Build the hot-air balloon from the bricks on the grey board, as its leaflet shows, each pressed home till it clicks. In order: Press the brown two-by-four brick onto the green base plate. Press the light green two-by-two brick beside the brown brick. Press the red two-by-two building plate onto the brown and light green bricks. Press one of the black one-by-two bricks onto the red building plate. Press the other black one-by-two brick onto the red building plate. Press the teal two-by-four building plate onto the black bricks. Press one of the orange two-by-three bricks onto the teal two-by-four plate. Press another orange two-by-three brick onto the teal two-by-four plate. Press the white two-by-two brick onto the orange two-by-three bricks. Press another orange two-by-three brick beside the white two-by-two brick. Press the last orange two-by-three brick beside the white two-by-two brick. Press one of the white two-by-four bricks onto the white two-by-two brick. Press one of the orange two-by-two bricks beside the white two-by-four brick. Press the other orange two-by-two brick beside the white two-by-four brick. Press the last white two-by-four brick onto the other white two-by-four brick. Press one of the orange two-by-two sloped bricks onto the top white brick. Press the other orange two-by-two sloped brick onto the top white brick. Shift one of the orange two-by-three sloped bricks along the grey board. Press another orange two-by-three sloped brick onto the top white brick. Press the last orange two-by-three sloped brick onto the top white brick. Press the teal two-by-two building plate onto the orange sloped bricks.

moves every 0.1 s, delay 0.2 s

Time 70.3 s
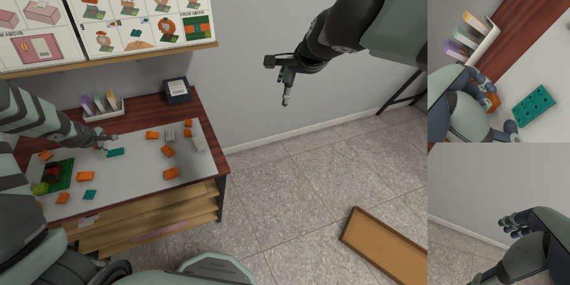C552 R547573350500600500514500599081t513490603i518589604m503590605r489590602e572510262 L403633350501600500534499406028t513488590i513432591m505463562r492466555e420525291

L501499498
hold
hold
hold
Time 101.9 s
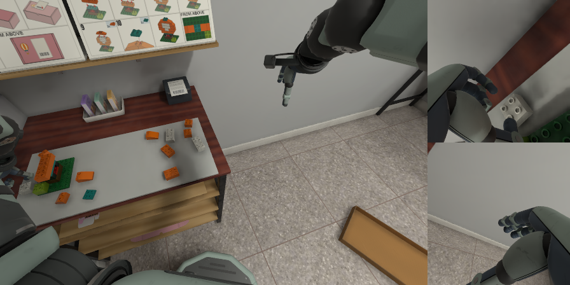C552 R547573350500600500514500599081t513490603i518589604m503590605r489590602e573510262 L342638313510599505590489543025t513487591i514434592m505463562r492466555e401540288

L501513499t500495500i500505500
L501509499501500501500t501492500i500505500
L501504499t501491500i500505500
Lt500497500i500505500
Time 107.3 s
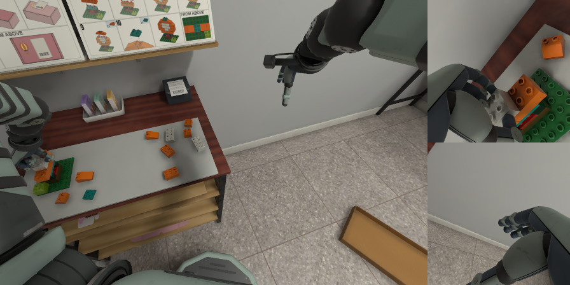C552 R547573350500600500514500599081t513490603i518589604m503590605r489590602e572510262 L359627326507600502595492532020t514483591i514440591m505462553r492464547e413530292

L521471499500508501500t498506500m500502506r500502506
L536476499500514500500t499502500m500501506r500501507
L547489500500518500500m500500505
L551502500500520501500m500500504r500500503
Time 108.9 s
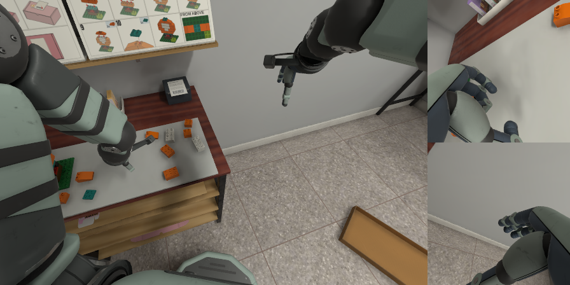C552 R547573350500600500514500599081t513490603i518589604m503590605r489590602e572510262 L433628327502600498575497434028t513489591i513433591m505464562r492466555e450515289

L552511499501521500500
L550510499501520500500
L541508500500516500500
L529506500500512500500
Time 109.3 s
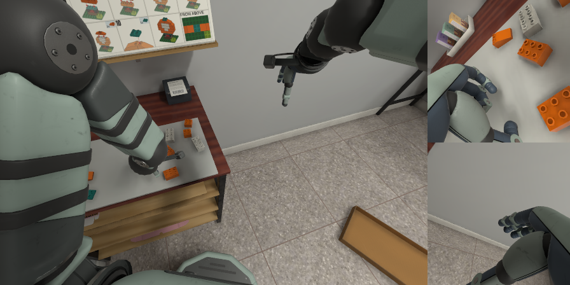C552 R547573350500600500514500599081t513490603i518589604m503590605r489590602e572510262 L455633327501600499552499414028t513489591i513433591m505464562r492466555e464519290

L515503499
hold
hold
hold
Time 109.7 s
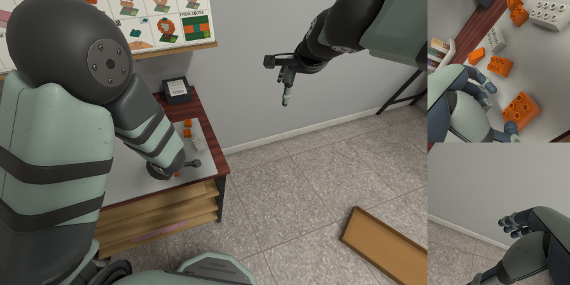C552 R547573350500600500514500599081t513490603i518589604m503590605r489590602e572510262 L463634327500600499542499409028t513489591i513433591m505464562r492466555e469520290

L500499499500501500500
hold
hold
hold
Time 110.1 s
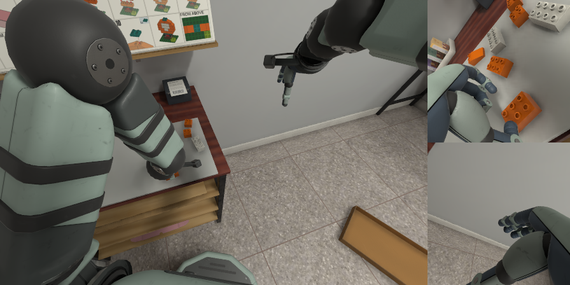C552 R547573350500600500514500599081t513490603i518589604m503590605r489590602e572510262 L463634327500600499542499409028t513489591i513433591m505464562r492466555e469520290

hold
L499500500
L498500500
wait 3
L502506500501499500500
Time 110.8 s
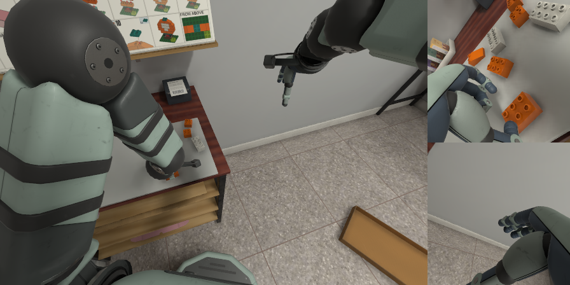C552 R547573350500600500514500599081t513490603i518589604m503590605r489590602e572510262 L463634327501600499542499409028t513489591i513433591m505464562r492466555e468520290

L504512500501498500500t501498500i500502500
L504516500
L503517500501499500500t500495499i500505499m500500498r500500499e503519516
L501514500t500497500i500502500m500500501r500500501e499517515
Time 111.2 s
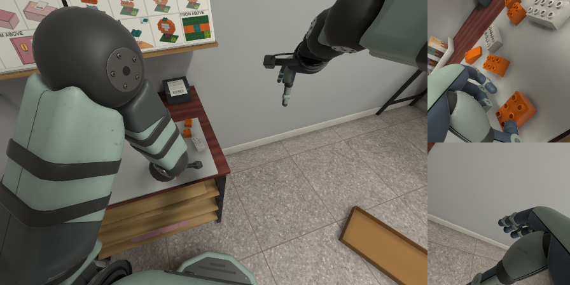C552 R547573350500600500514500599081t513490603i518589604m503590605r489590602e572510262 L464639327500600500543499410027t513488591i513434591m505464562r492466555e472524293

L500510500t501495500i501505500m500500501
L499505499t501493500i500504500m500500501r500500501
Lt501492500i500505500
Lt500495500i500505500
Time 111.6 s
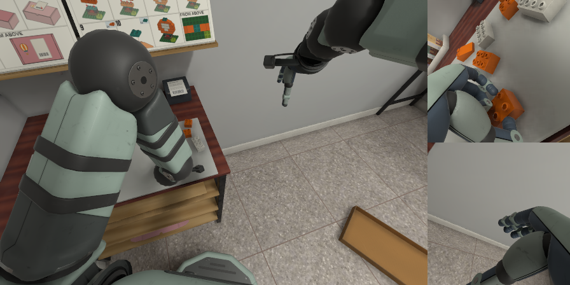C552 R547574350500600500514500599081t513490603i518589604m503590605r489590602e572510262 L464644328500600500544500410019t514483590i514439591m505464563r492466556e472529297

Lt499503500i500502500
Lt500500499i501506498m500500498r500500498
Lt500495497i501509496m500500497
Lt501492498r500500497
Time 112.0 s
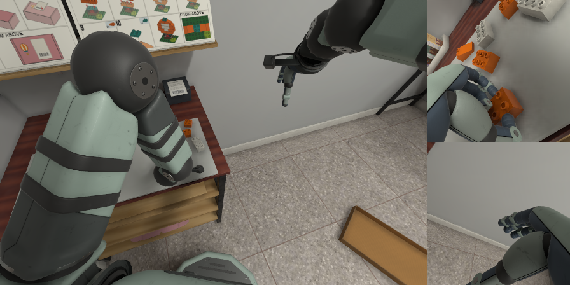C552 R547574350500600500514500599081t513490603i518589604m503590605r489590602e572510262 L464644328500600500544500410017t513483591i514441591m505464562r492466555e472529297

Lt501490497i502510497m500500497
L498498499t501488497i502512496m500500497r500500498
L489493498500496500500t501487496i502513495r500500498
L477487497500491501500t501486495i502514494m500500497r500500498
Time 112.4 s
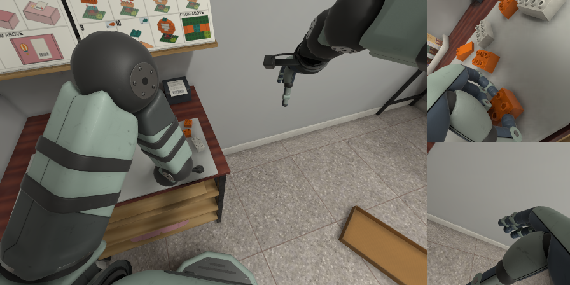C552 R547574350500600500514500599081t513490603i518589604m503590605r489590602e572510262 L464643327500600500544500410016t514481591i514442591m505464558r492466552e472529297

L465480495500486501500r500500498
L457476494500483500500m500500497r500500498
L453474494500481500500
L453474495500481500500m500499498r500500498
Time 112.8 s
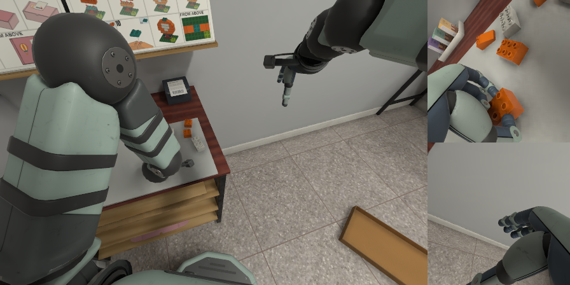C552 R547574350500600500514500599081t513490603i518589604m503590605r489590602e572510262 L451636326500600500559500420016t514481591i514442592m505463555r492466550e463522294

L454474495500481500500
L453475494500481501500
L452477494500481501500r500499499
L452479495500480501500
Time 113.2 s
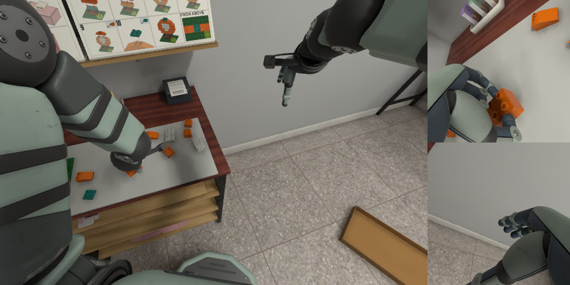C552 R547574350500600500514500599081t513490603i518589604m503590605r489590602e572510262 L431625324500600500579500439016t514481591i514442592m505463553r492466548e449513287

L451482495500479500500
L450485494500479500500
L449488494500479501500r499499499
L449491494501479501500
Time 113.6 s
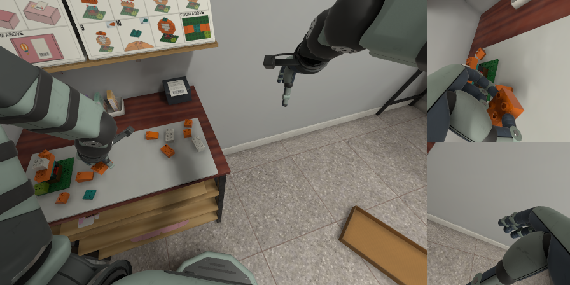C552 R547574350500600500514500599081t513490603i518589604m503590605r489590602e572510262 L410618322501600500594499466016t514481591i514442592m505463553r492465548e438510281

L448494494501479501500
L448496494500479501500
L448498494500479501500e476513507
L449499493500479501500
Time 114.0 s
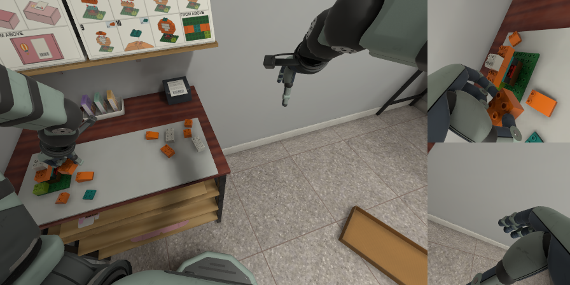C552 R547574350500600500514500599081t513490603i518589604m503590605r489590602e572510262 L388615320500600500600500496016t514481591i514442592m505463553r491464547e429512281

L450503493500479500500
L454508494500481500500
L469515496500487501500
L486519497500494501500
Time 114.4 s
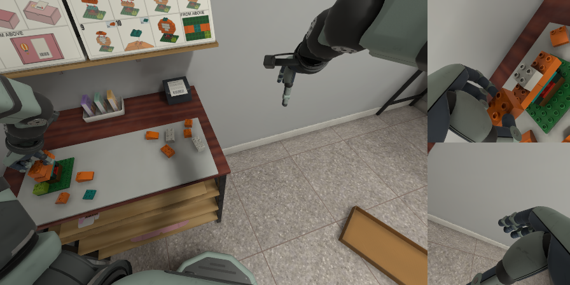C552 R547573350500600500514500599081t513490603i518589604m503590605r489590602e572510262 L366617317501600500597499526016t514481591i514442592m505463553r491464547e419520285

L497513499
hold
hold
L502499499501500500500
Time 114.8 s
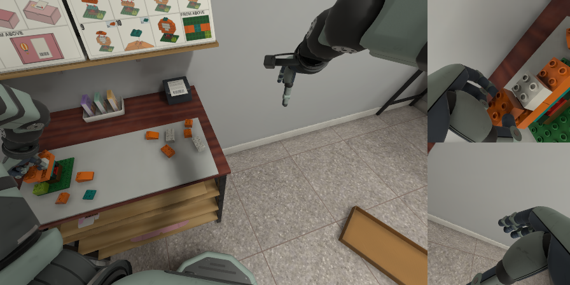C552 R547574350500600500514500599081t513490603i518589604m503590605r489590602e573510262 L362623317500600499595500531016t514481591i514442592m505463553r491464547e416524288

L501499499
hold
hold
hold
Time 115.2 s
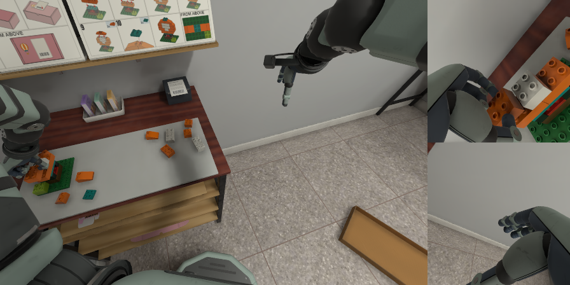C552 R547573350500600500514500599081t513490603i518589604m503590605r489590602e572510262 L363623317500600500595500531016t514481591i514442592m505463553r491464547e416524288

hold
hold
L502498499
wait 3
L500501499
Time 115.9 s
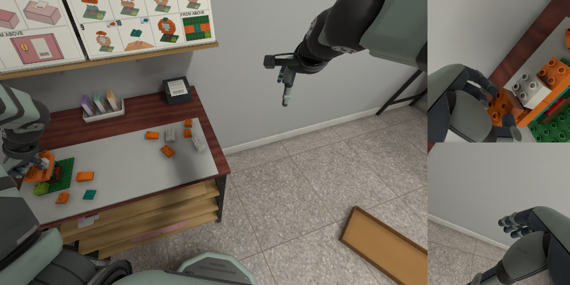C552 R547573350500600500514500599081t513490603i518589604m503590605r489590602e572510262 L363623317500600500595500531016t514481591i514442592m505463553r491464547e416524288

L500503500
L500504501500500499500
L499503500
L500503499
L500502499
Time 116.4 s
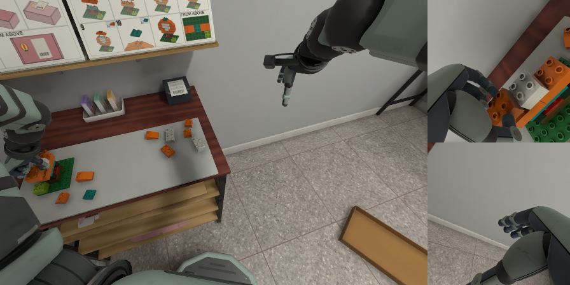C552 R547573350500600500514500599081t513490603i518589604m503590605r489590602e572510262 L363624317501600500595499531016t514481591i514442592m505463553r491464547e415525288

L501503499
L501504499
L501505499
L501507499
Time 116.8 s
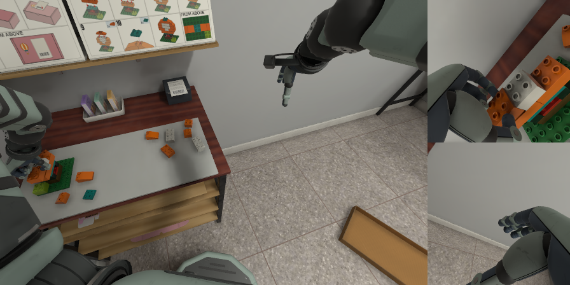C552 R547573350500600500514500599081t513490603i518589604m503590605r489590602e572510262 L362626318501600500595499531016t514481591i514442592m505463553r491464547e415526289

L501508499
L501508499
L501508499500500499500
hold
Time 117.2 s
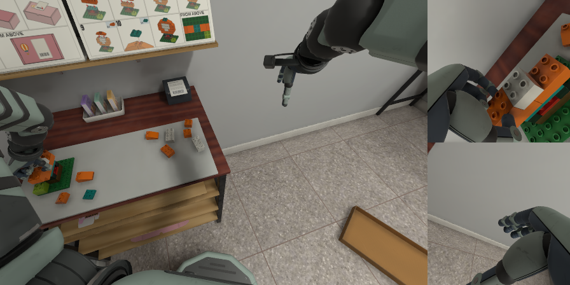C552 R547574350500600500514500599081t513490603i518589604m503590605r489590602e572510263 L362627318500600500595500531016t514481590i514441591m505463553r491464547e414527290

hold
hold
L501502498t501490497i502511496
L501499498t500497499i500504499
